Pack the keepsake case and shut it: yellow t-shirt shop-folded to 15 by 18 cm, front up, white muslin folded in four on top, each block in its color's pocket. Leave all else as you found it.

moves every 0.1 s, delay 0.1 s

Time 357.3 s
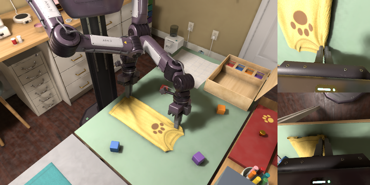C546 R485684420496595469566526570011e433589401 L540684373496595469566526571004e499620469

hold
hold
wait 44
R499499501500500500508 L499499501500500499508
L499498501
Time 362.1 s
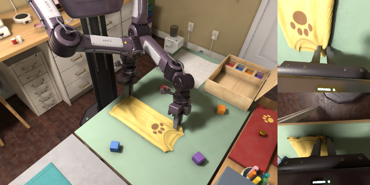C546 R485684421496595469566526570016e433589401 L540684373496595469566526570016e499620469

L499498501500500500500
R499499500
hold
hold
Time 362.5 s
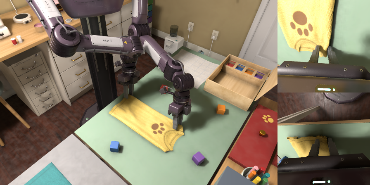C546 R485684421496595469566526570024e433589401 L540684373496595469566526571024e499620469

R499497501 L499497501
R499495501 L499495501
R499493501 L499492501
R499490501 L500490502
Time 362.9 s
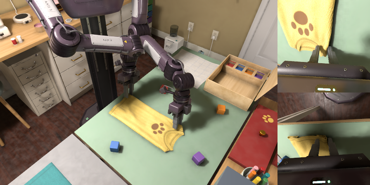C546 R485683421496595469566525570024e433589401 L541682373496595469566526571024e498620469

R500489502 L500488502
R501488502e505492497 L500488502
R501489502e508488497 L500489502
R500491502e507489497 L500491502
